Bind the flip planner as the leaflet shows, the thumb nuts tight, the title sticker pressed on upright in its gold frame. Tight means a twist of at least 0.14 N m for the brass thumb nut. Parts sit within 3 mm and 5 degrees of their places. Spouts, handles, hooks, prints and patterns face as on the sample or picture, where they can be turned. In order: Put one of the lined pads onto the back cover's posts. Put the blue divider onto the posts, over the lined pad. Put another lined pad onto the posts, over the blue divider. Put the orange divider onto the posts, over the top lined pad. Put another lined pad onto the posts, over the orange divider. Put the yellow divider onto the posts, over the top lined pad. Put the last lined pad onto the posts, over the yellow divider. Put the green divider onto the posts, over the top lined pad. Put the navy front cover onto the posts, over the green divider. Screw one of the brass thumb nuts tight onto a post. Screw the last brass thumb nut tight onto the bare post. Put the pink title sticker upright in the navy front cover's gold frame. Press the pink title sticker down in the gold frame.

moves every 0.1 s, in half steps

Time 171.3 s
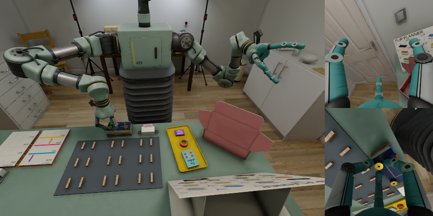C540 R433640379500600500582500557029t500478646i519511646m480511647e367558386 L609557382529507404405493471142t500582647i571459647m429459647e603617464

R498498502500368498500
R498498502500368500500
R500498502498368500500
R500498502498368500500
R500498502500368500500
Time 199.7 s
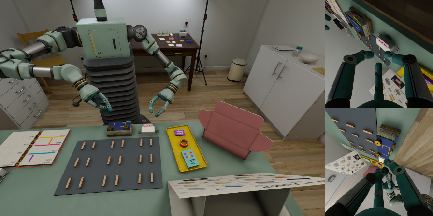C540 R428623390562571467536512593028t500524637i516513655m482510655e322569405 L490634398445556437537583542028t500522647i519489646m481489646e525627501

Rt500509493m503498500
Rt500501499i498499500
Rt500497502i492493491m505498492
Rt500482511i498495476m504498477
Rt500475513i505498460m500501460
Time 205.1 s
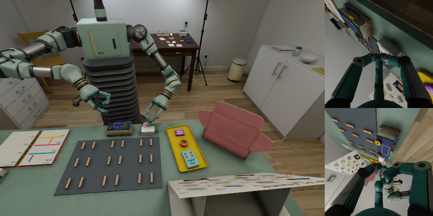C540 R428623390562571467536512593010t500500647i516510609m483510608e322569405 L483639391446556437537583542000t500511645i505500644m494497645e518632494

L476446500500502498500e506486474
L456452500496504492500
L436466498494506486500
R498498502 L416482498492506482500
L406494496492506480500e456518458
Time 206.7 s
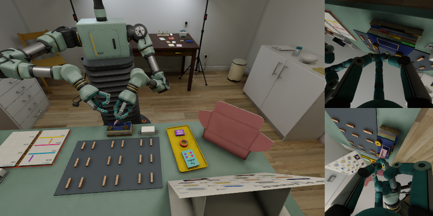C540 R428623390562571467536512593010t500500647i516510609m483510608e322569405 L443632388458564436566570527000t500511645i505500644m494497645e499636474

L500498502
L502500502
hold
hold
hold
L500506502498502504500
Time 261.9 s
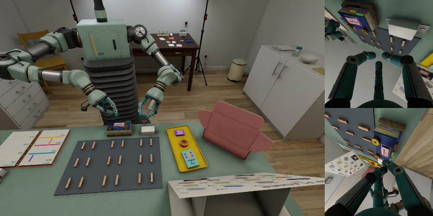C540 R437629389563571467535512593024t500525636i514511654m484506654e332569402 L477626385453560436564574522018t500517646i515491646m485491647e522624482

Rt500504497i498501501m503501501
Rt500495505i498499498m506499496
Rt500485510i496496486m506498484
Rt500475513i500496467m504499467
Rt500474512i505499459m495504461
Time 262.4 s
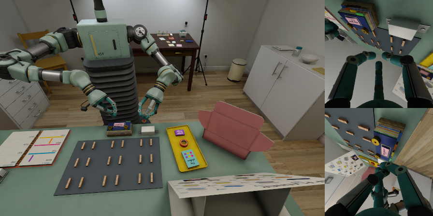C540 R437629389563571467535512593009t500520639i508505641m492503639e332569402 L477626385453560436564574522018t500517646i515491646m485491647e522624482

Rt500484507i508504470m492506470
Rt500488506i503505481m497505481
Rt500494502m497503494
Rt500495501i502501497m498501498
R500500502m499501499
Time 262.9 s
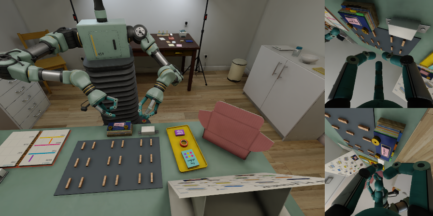C540 R437629389563571467535512593010t500502647i516509609m484509609e332569402 L477626385453560436564574522018t500517646i515491646m485491647e522624482

R506510500
R514522500
R522534498
R524540498
R518538498
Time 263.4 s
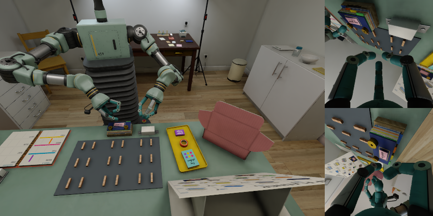C540 R440635388563571467535512593010t500500647i516509608m484510608e336574401 L478626385453560436564574522018t500517646i515491646m485491647e522624482

R512534500
R504526500
R500520502
R498512502
R498510502
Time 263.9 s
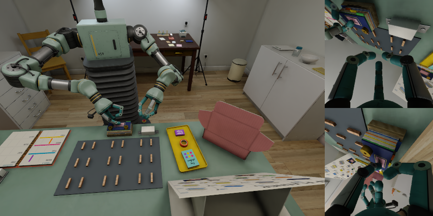C540 R442641388563570467535512593010t500500647i516509608m484510608e338579402 L477626385453560436564574522018t500517646i515491646m485491647e522624482

R498512502
R498514502
R498518504
R498520504
hold
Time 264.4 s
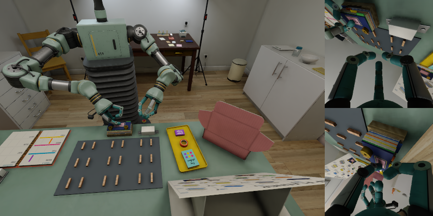C540 R442642387563569466536513593010t500501646i516509608m484510608e338580402 L477626385453560436564573522018t500517646i515491646m485491647e522624482

R498520506
Rt500498502
hold
Rt500497503
hold
R498514506t500496503
R498508506
R498502506
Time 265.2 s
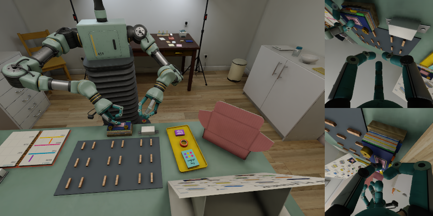C540 R442641387563570466535513593010t500501647i516509608m484510608e337580402 L477626385453560436564574522018t500517646i515491646m485491647e522624482

R498494504t500496502
R498490504t500496502
R500484502
R506484504t500500499
R514488504t500502498
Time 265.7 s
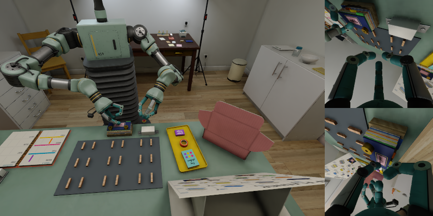C540 R442640388563571467535512593011t500498648i516509608m484510608e338578402 L478626385453560436564574522018t500517646i515491646m485491647e522624482

R518496504
R518500502t500502499
R512508502t500501500
R504512502
R500516504
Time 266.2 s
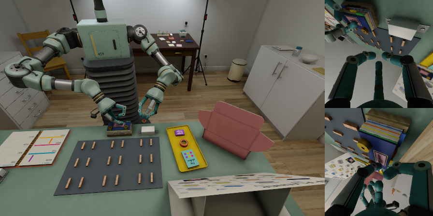C540 R446641388563571467535512593010t500500647i516509608m484510608e342579401 L478626385453560436564574522018t500517646i515491646m485491647e522624482

R498514502
R498514504
R498516504
R498516504
hold
R498510504
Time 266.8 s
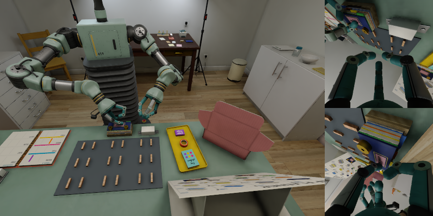C540 R446642387563570466536513593010t500501646i516509608m484510608e341581401 L477626385453560436564574522018t500517646i515491646m485491647e522624482

R498502506t500498502
R498494506
R496486504
R484484502
R468484500
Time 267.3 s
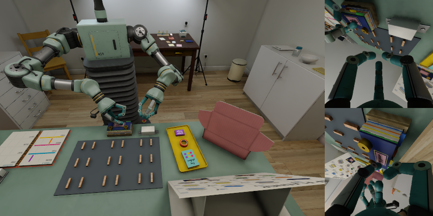C540 R445640388563571467535512593010t500499648i516509608m484510608e341579401 L478626385453560436564574522018t500517646i515491646m485491647e522624482

R458494500t500500499
R456500498t500501499
R470506500
R486512502
R498516502
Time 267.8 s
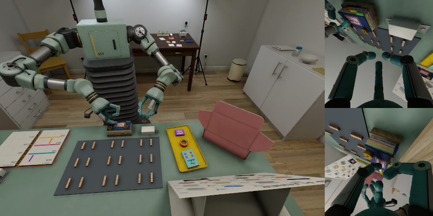C540 R438641387563570467535512593010t500500647i516509608m484510608e334579403 L477626385453560436564573522018t500517646i515491646m485491647e522624482

R500516502
R498514502
R498516504t500499501
Rt500498501
hold
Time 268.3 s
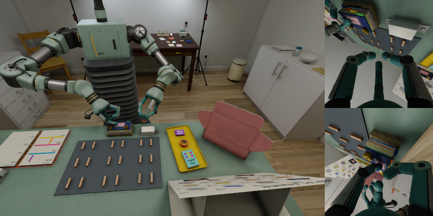C540 R438642387563570466536513593010t500501646i516509608m484510608e333580403 L477626385453560436564574522018t500517646i515491646m485491647e522624482

R498510504t500497502
R498502504
R498494504
R498484504t500497502
R498468504t500497502
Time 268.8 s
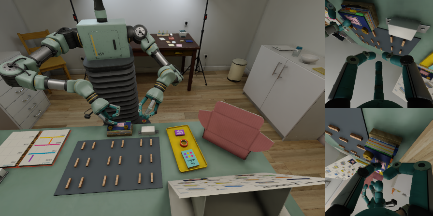C540 R438640387563571467535512593010t500499647i516509608m484510608e334579403 L478626385453560436564574522018t500517646i515491646m485491647e522624482

R494454506t500499500
R478442512t500501499
R464438518
R460446518e464448506
R466460516t500501500e470460508
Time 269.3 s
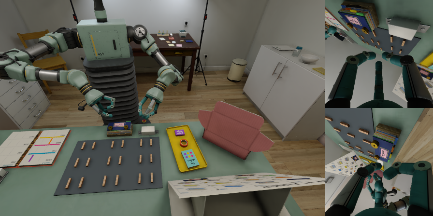C540 R432629390563570467536512593010t500499647i516509608m484510608e328569403 L477626385453560435564574522018t500517646i515491646m485491647e523624482

R480478510e484476504
Re494490502
hold
hold
R498496502
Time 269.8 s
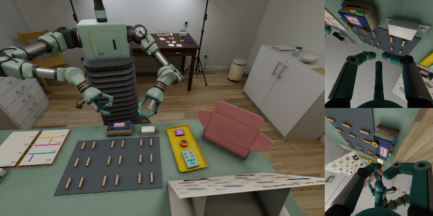C540 R430627391563571467535512593010t500500647i516509608m484510608e326566404 L477626385453560436564574522018t500517646i515491646m485491647e522624482

R496494504 L500494504t500505500i504498500m496498500
R488484508 L502486508t500513500i512493500m489493500
R480468514 L508474514t500520500i518490500m482490500
R466448522 L512464520t500525500i522487500m478487500
R458434528 L514458522t500519500i517490500m482490500
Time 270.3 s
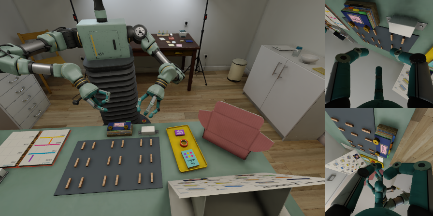C540 R426621393563571467535512593010t500500647i516509608m484510608e323563405 L479622387453560435564573522064t500542646i534480647m466480647e525622483

R458438526 L512460522i511494500
R468452520 L510466518
R482474512 L504478512
R494488506
L500496502
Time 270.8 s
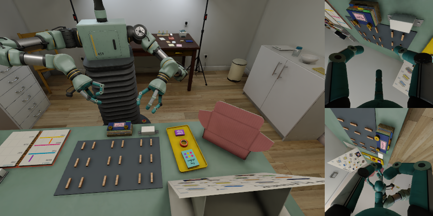C540 R421613396563571467535512593010t500500647i516509608m484510608e316556408 L481616390453560435564573522080t500548646i541476647m459476647e529618484

hold
hold
Rt500499500
Rt500488504i503502511m497502511
Rt500465508i517510531m483510531
Rt500436504i540523537m460523537
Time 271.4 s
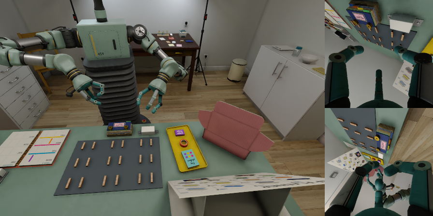C540 R421613396563571467535512593025t500486652i520512622m480512622e316555408 L481616390453560436564574522080t500548646i541476647m458476647e529618484

Rt500439498i548528525m452528525
Rt500454492i534520509m466520509
hold
Rt500490496i508504498m493504498
hold
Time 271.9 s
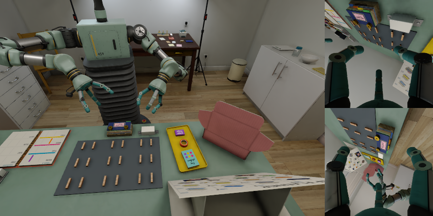C540 R421613396563571467535512593142t500419647i568539648m432539648e316555408 L481616390453560436564573522080t500548646i541476647m458476647e529618484

Ri503502499
hold
Rm499500500
hold
hold
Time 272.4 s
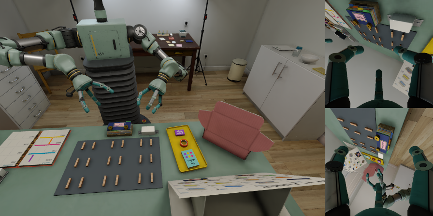C540 R421613396563571467535512593142t500418646i571541646m429541646e316555408 L481616390453560436564574522080t500548646i541476647m458476647e529618484

hold
hold
hold
hold
hold
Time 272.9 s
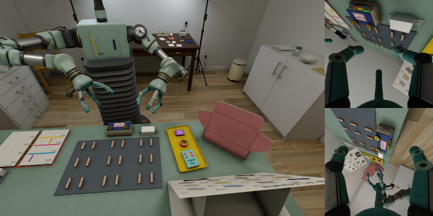C540 R421613396563571467535512593142t500418646i571541646m429541646e316555408 L481616390453560436564574522080t500548646i541476647m458476647e529618484

done
